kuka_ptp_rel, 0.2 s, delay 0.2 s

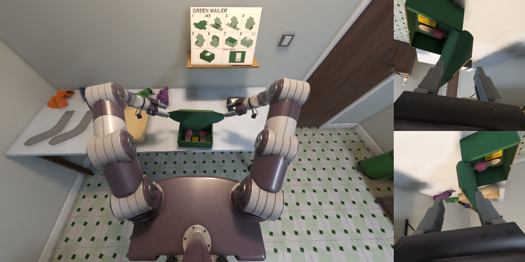R joints 19 57 -7 90 -120 -57 45, 567 -191 1021, 24 68 -69, -95 30 -3, 60. L joints 20 43 22 73 -122 -59 48, 562 194 1023, 24 -68 -69, 95 30 3, 59. Torso joints 783. Base. Head 0 57. Camera 14 0 1645, 54 0 -84, 0 -100 0

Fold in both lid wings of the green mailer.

R: PTP_REL {A1 -2.20, A2 0.76, A3 1.56, A4 0.95, A5 5.23, A6 2.89, A7 -3.75}
L: PTP_REL {A1 -2.12, A2 2.53, A3 0.32, A4 -1.70, A5 1.81, A6 1.55, A7 -1.15}
